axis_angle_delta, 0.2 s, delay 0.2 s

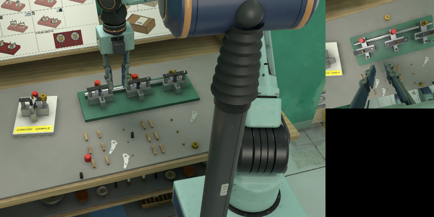R 493 231 141, 0 0 -100, 7 -100 0, 30. Camera -565 379 979, 72 -20 -66, -24 -97 2

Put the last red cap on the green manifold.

position: -8.3 5.8 -2.2; rotation: 0.39 0.92 0.07 0.4
